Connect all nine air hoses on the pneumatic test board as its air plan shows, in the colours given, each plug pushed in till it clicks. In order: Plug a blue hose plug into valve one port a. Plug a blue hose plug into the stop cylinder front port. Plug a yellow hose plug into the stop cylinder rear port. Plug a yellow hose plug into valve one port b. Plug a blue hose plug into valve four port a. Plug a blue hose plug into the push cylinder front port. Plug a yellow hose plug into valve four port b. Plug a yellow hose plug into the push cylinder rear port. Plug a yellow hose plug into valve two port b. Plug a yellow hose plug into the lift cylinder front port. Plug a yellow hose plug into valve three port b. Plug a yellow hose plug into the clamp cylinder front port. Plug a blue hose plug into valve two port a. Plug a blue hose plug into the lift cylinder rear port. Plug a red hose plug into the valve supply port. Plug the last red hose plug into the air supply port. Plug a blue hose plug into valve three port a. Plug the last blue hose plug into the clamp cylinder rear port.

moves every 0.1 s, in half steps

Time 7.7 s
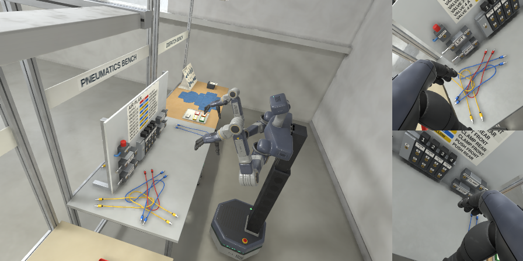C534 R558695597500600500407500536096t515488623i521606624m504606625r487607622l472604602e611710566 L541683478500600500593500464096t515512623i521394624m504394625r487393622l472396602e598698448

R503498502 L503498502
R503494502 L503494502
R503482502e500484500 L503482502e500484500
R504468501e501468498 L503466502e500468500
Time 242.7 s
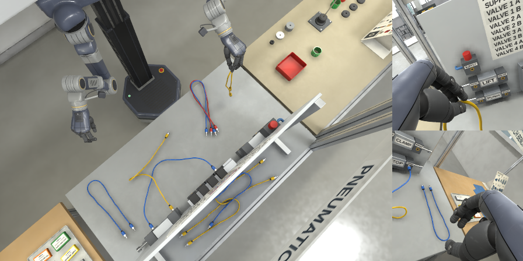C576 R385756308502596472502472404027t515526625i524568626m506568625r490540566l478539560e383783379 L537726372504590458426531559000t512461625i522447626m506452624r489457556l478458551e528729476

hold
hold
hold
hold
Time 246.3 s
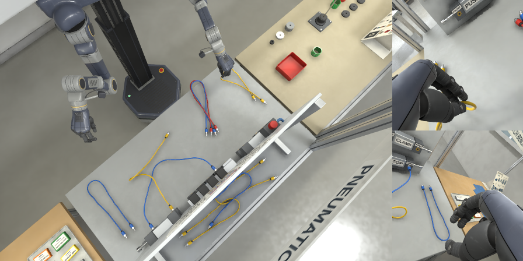C576 R385756308502596472502472404027t515526625i524568626m506568625r490540566l478539560e383783379 L538806406501599490433508574000t512461625i522447626m506452624r489457556l478458551e500769507

L466570538508500500500e458520524
L468570534508500498500e458520520
L472560528506500498500
L478546524506500500500
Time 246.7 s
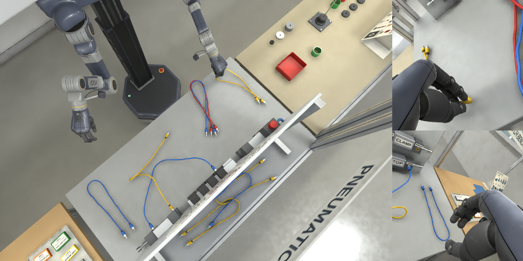C576 R385756308503596472502472404027t515526625i524568626m506568625r490540566l478539560e383783379 L531821413502600495434505575000t512461625i522447626m506452624r489457556l478458551e491774512

L488526514
hold
hold
hold
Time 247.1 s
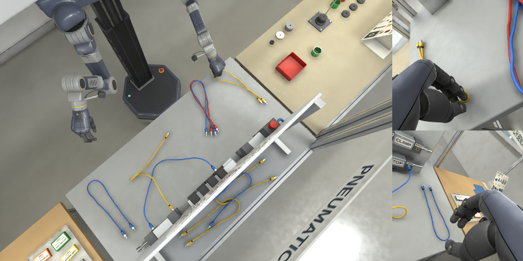C576 R385756308503596472502472404027t515526625i524568626m506568625r490540566l478539560e383783379 L529826416502600497434503575000t512461625i522447626m506452624r489457556l478458551e489774513

hold
Lm499511494
Lt504481492i500508496m500502497r500501502l500500501
Lt503502498i501492499m501486501r501502506l500501503
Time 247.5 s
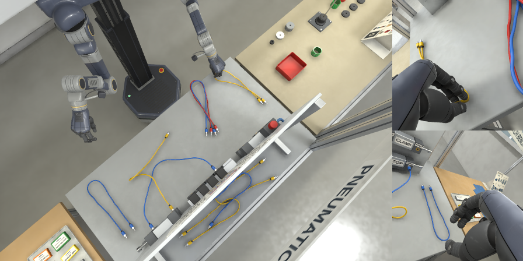C576 R385756308503596472502472404027t515526625i524568626m506568625r490540566l478539560e383783379 L529826416502600497434503575000t513461625i523446626m506452624r490458556l478458551e489774513

Lt502518500i501483500m500479502l501503506
Lt501522500i500480499m500481501r500501504l501502507
Lt501520500i500483499m500484500r500500502
Lt500508499i500493499r500500502
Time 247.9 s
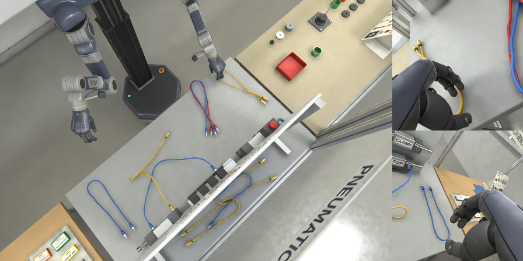C576 R385756308502596472502472404027t515526625i524568626m506568625r490540566l478539560e383783379 L529826416502600497434503575036t515480625i524427625m506430625r490459562l479461558e489774513

Lt500501500i500499500m500495500r500500502
Lr500500502
Lr500500502
Lr500500502
hold
L498496502
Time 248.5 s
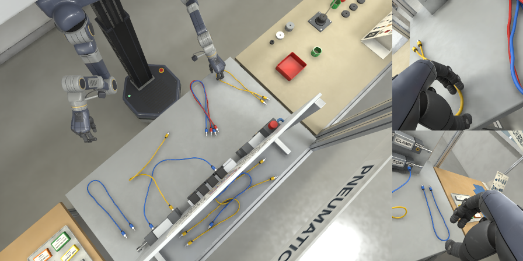C576 R385756308502596472502472404027t515526625i524568626m506568625r490540566l478539560e383783379 L529826416502600497434503575040t515481625i524426625m506426625r490459565l479461559e489774513

L496484504
L496468504
L496450506
L494438508
